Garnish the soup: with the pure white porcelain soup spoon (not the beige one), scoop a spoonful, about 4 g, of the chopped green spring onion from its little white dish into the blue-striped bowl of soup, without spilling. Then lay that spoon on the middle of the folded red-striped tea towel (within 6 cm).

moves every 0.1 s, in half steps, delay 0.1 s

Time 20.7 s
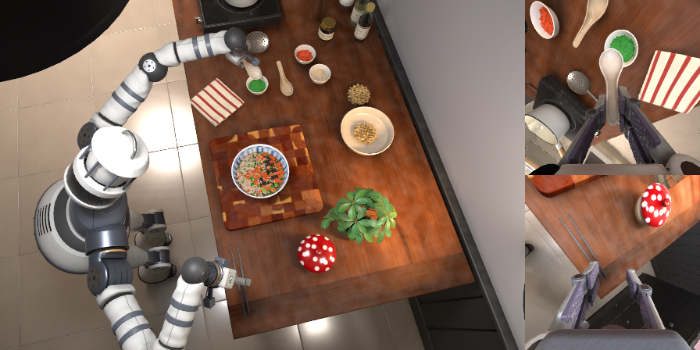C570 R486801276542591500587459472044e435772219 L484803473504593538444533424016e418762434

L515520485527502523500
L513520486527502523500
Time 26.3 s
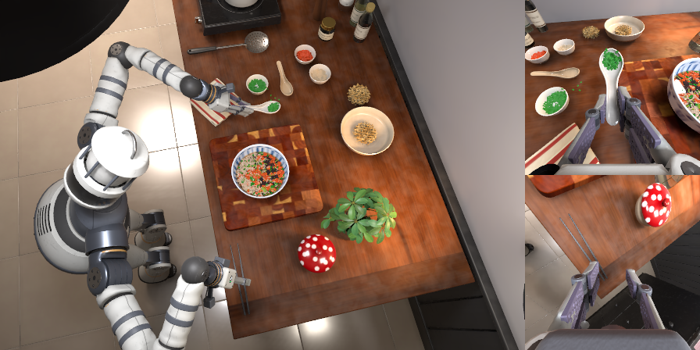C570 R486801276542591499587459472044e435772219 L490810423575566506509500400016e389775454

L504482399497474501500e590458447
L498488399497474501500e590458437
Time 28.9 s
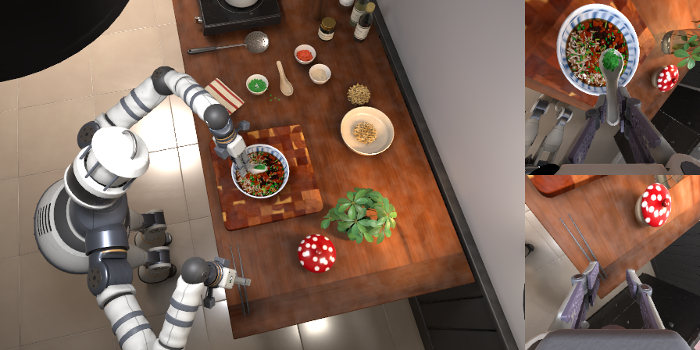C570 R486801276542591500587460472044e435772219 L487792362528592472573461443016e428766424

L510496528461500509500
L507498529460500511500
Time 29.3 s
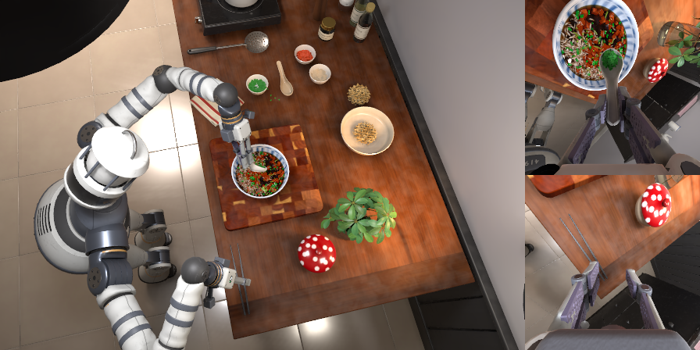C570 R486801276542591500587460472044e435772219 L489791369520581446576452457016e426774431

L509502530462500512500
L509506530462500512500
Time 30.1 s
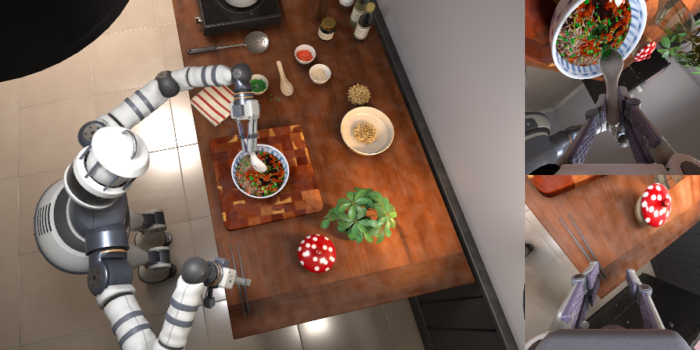C570 R486801276542591500587460472044e435772219 L493793381510544411584449484016e424791437

L505510518473500508500
L503508512480500507500
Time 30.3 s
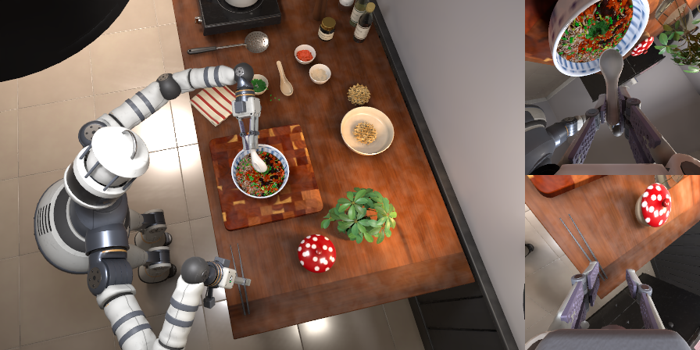C570 R486801276542591500587459472044e435772219 L493794383509533406586450490016e424794436

L502504510488500503500
L502502505495500502500
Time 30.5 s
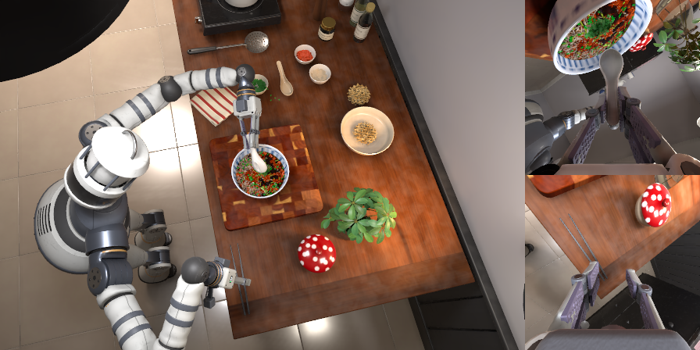C570 R486801276542591500587460472044e435772219 L494795385508526404587451494016e424797436

hold
hold
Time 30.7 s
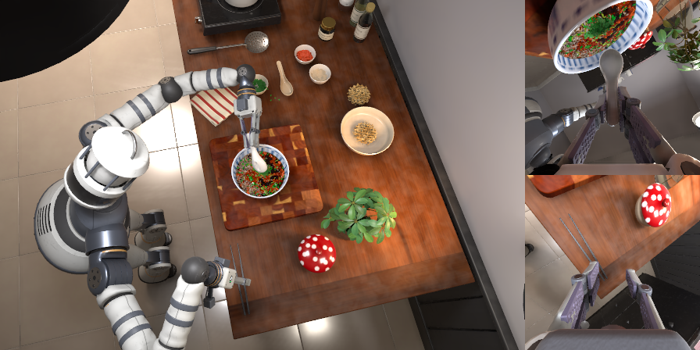C570 R486801276542591500587459472044e435772219 L494795385508523403588452495016e424797436

L499500497500498500500
hold
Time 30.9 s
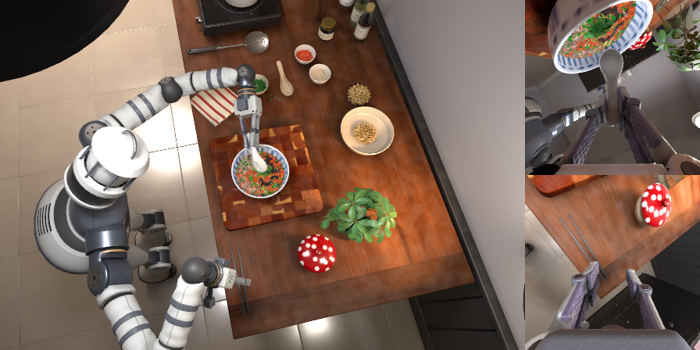C570 R486801276542591500587459472044e435772219 L494795385508524403588452495016e424797436

hold
hold
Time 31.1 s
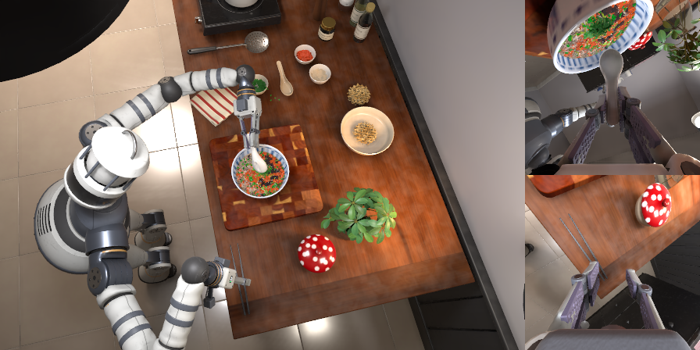C570 R486801276542591500587460472044e435772219 L494795385509524403588452496016e423798436

L494494508504500500500
L486484518511498500500
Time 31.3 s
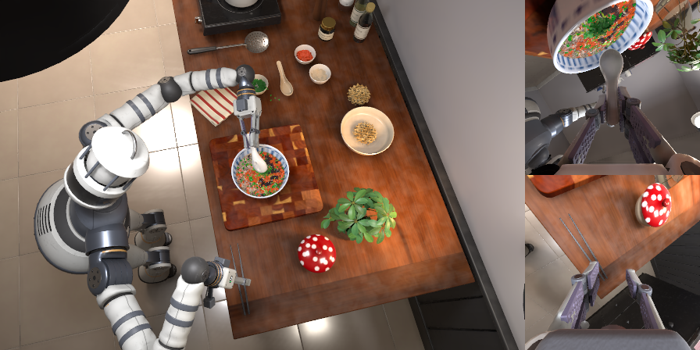C570 R486801276542591500587460472044e435772219 L494795385509523403588452496016e423798436

L472470534520498500500
L465462546527496498500
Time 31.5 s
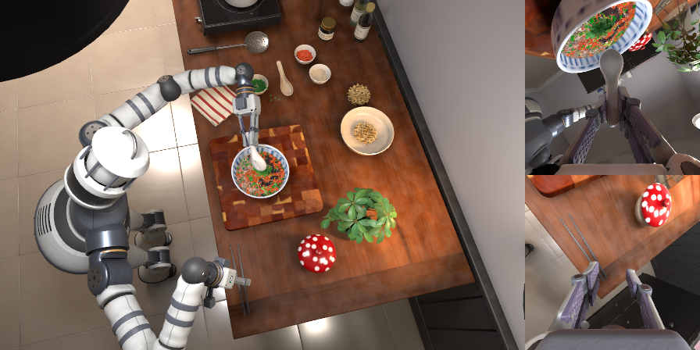C570 R486801276542591500587460472044e435772219 L493794387509526404588452495016e422796438

L465460557533496499500
L470464559536494498500
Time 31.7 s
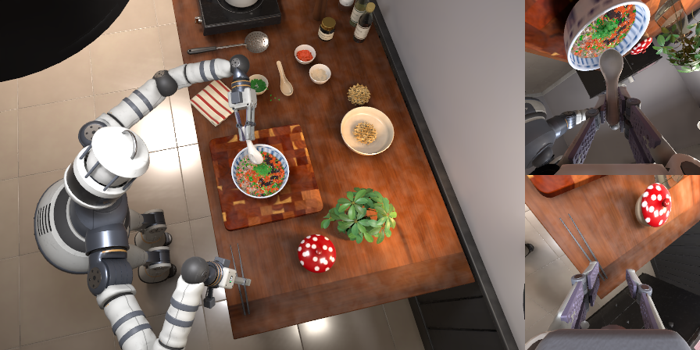C570 R486801276542591500587460472044e435772219 L489790391511535407588452492016e419792440

L482474562538494499500
L492486560540494498500
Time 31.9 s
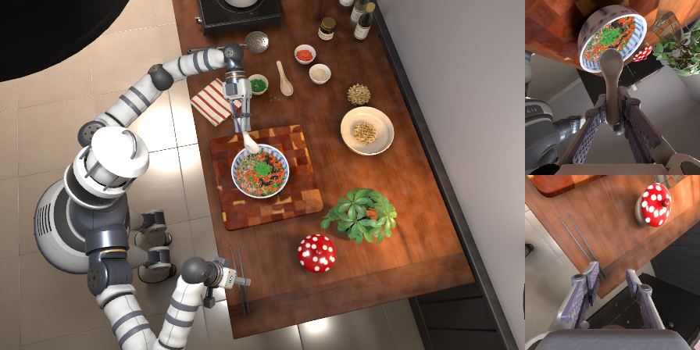C570 R486801276542591500587460472044e435772219 L487787396512543411588453489016e417787442

L502502555539496500500
L507514549539496500500
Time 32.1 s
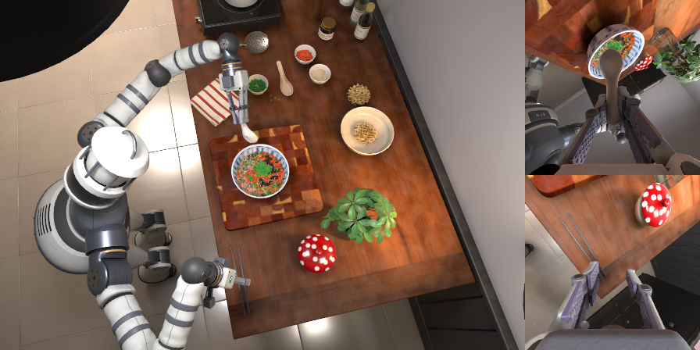C570 R486801276542591500587460472044e435772219 L485785403515557419588454484016e416781442

L509526545538494499500
L506532542538494497500
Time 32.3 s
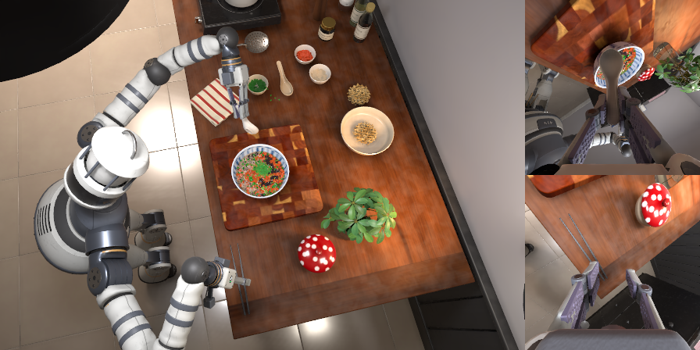C570 R486801276542591500587460472044e435772219 L486786409516567428588457479016e417778441

L502538540540494498500e493498506
L498540536540494498500
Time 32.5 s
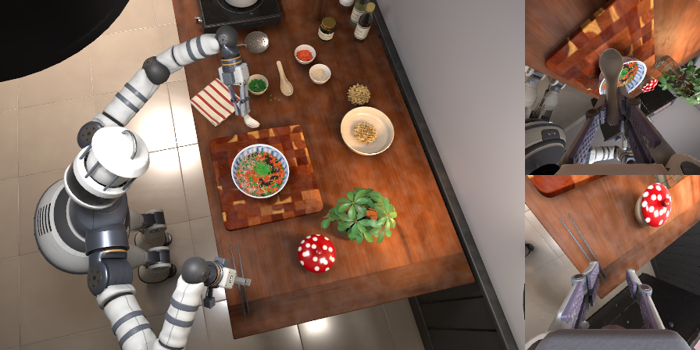C570 R486801276542591500587459472044e435772219 L486789413518576437588459476016e416776441

L490542533540494498500
L481544533538494497500
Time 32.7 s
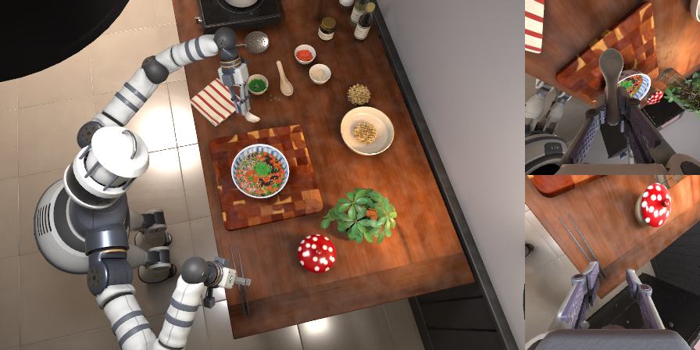C570 R486800276542591500587459472044e435772219 L486793416520584449588462472016e415776442

L477540529538494499500
L475542528538494499500
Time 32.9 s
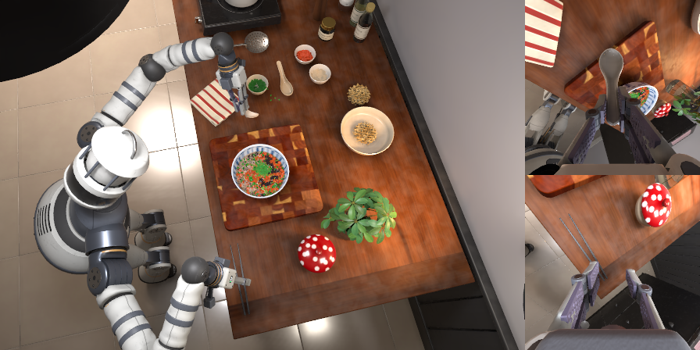C570 R486801276542591500587460472044e435772219 L485796419522588459588464470016e412777444

L471540527538494499500
L469540526538496499500
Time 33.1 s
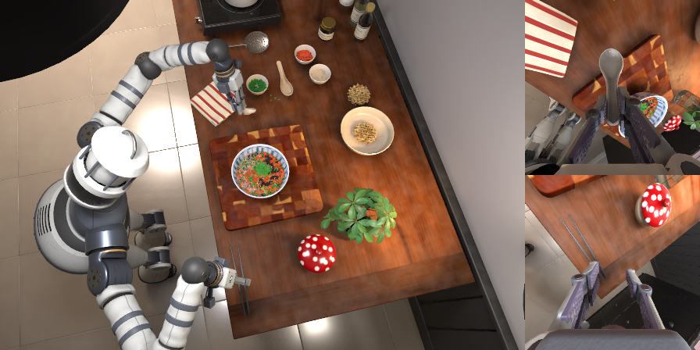C570 R486801276542591500587460472044e435772219 L482802423523594475589469467016e409778447

L467542525537496501500
L466542524537494501500
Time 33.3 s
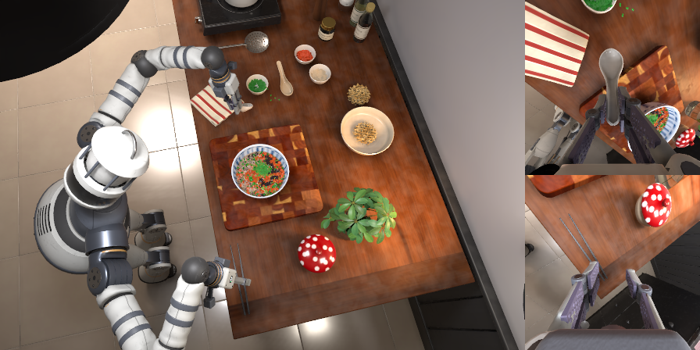C570 R486801276542591500587460472044e435772219 L480805425525596484589471465016e405778449

L465542526537494501500
L463542525539494500500
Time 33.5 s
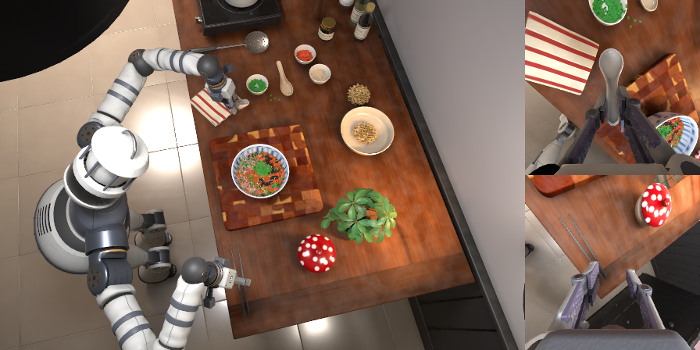C570 R486801276542591500587460472044e435772219 L476810428525597501590477463016e403779450

L464542524538494499500
L463542525538494499500
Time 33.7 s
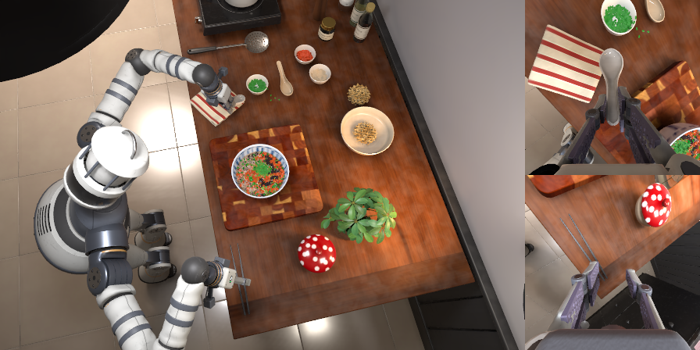C570 R486801276542591500587460472044e435772219 L472814431525596514591482462016e400780451

L461542529537494501500
L460544533537494501500
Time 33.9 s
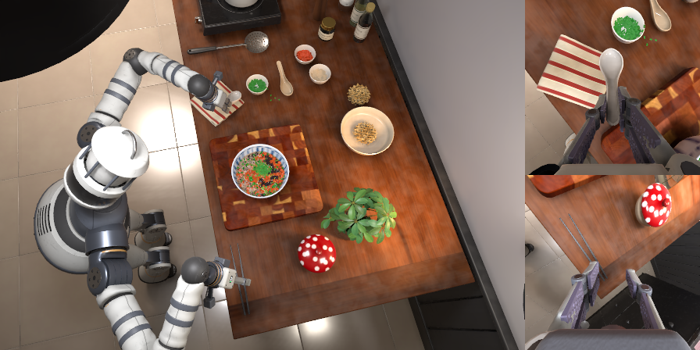C570 R486801276542591500587460472044e435772219 L468818433526593527591486462016e398781453

L460544533538494499500
L461544531535494500500
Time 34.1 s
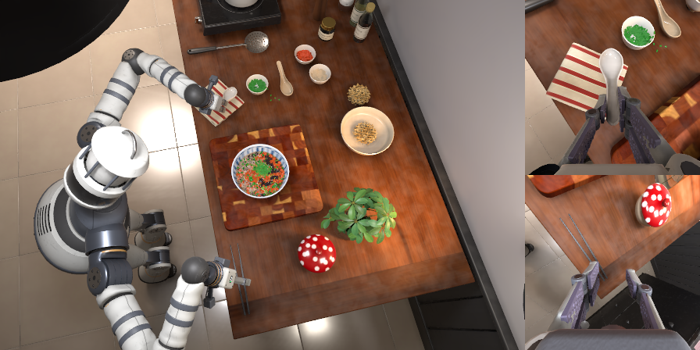C570 R486801276542591500587460472044e435772219 L464823436525588540592491462016e396782453

L467542527530494500500
L476538520522496501500
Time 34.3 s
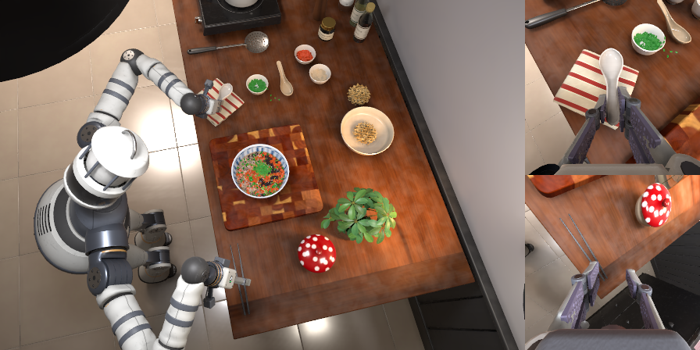C570 R486801276542591500587460472044e435772219 L460827439525582551593495463016e395784454

L486534512513498501500
L494528504
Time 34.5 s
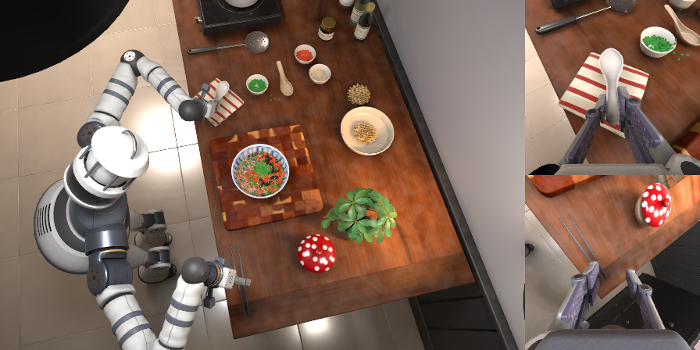C570 R486801276542591500587460472044e435772219 L458830441525578557593497464016e394786454

L497522501
L500514500
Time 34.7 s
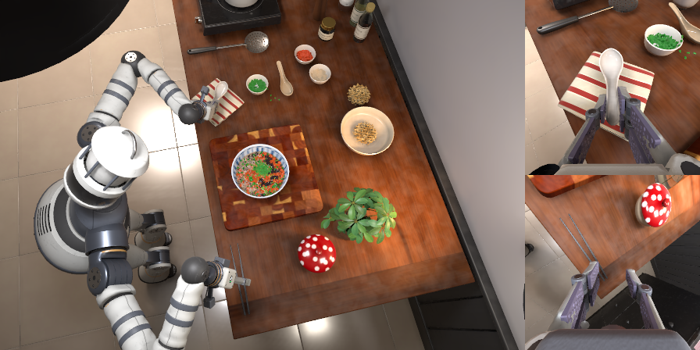C570 R486801276542591500587460472044e435772219 L457834442524576560593499464016e394787454

hold
L500508500497500501500
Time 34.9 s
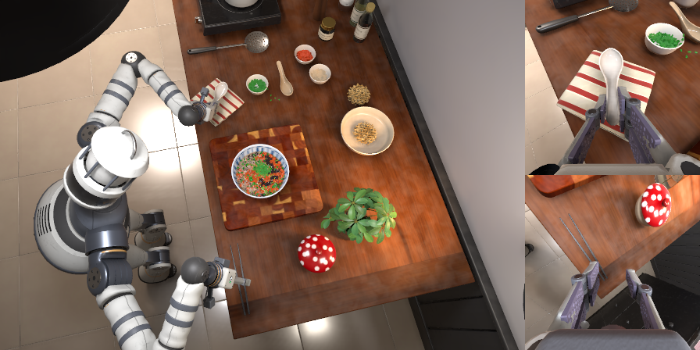C570 R486800276542591500587459472044e435772219 L457835442525575561593498464016e394787454

hold
hold
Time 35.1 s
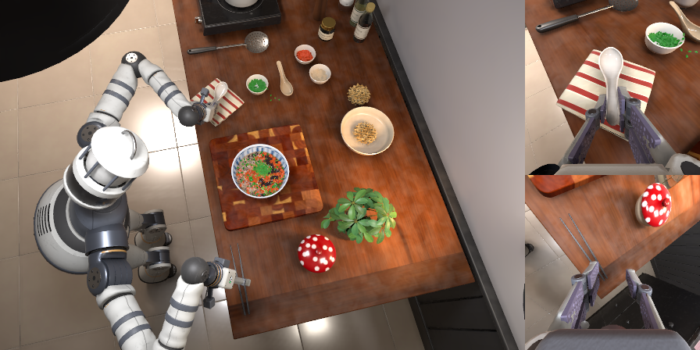C570 R486801276542591500587460472044e435772219 L457835442524575561593498464016e395788454

hold
L501506503497500501534
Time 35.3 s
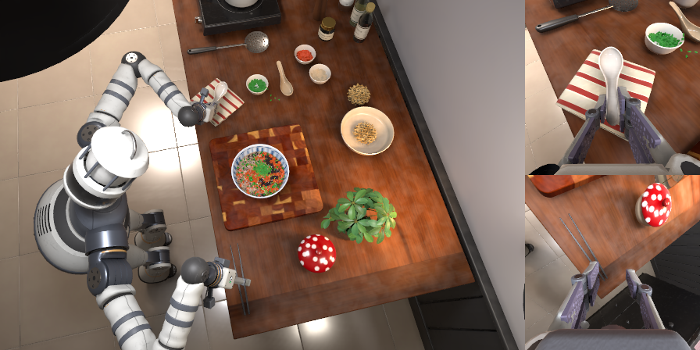C570 R486801276542591500587460472044e435772219 L457836442525575561593498464016e394788454

hold
hold
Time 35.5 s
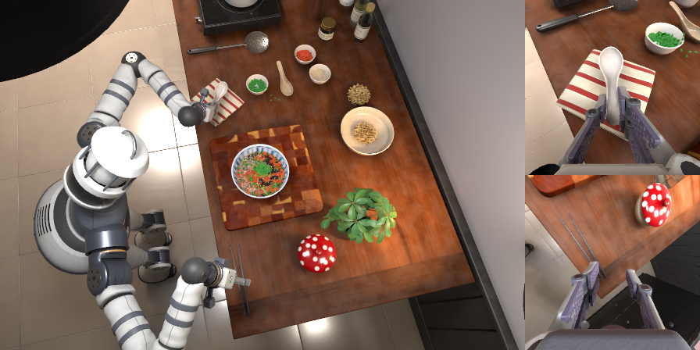C570 R486801276542591500587460472044e435772219 L457836442525575561593498464016e394788454

hold
hold
